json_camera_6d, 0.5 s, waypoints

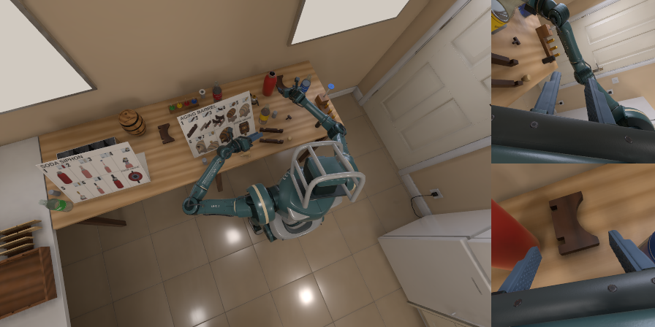R 270 -500 1547, -21 -52 83, 97 -21 12, 93. L 66 -151 1220, 83 -46 33, 45 19 -87, 34. Base. Camera 1380, 7 -29 -95
{"right": {"position": [0.270, -0.500, 1.547], "rotation": [-0.112, -0.827, -0.552, 0.971, -0.209, 0.116], "gripper": 0.093}, "left": {"position": [0.066, -0.151, 1.220], "rotation": [-0.339, -0.869, -0.361, 0.451, 0.187, -0.873], "gripper": 0.034}, "base": [0.000, 0.000, 0.000]}

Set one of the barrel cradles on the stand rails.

{"right": {"position": [0.270, -0.499, 1.547], "rotation": [-0.116, -0.827, -0.551, 0.970, -0.213, 0.115], "gripper": 0.093}, "left": {"position": [0.076, -0.155, 1.224], "rotation": [-0.324, -0.864, -0.385, 0.455, 0.215, -0.864], "gripper": 0.034}, "base": [0.000, 0.000, 0.000]}
